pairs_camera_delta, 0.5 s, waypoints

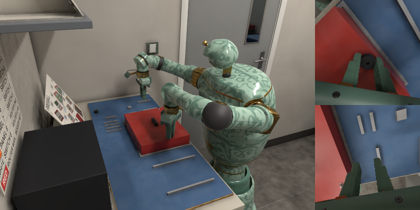R -81 -50 1340, 0 89 47, -36 -44 82, 24. L 60 134 1080, 0 89 46, -50 40 -77, 24. Base. Camera 703, 1 -89 -46

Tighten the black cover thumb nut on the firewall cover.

R: position x=+1 y=+0 z=+0 rotation rx=-0.4 ry=-0.4 rz=+0.1 | L: position x=+1 y=+0 z=+0 rotation rx=+0.3 ry=-52.0 rz=-27.2 grip=+15 | base forward=+0 left=+0 turn_left=+0.0
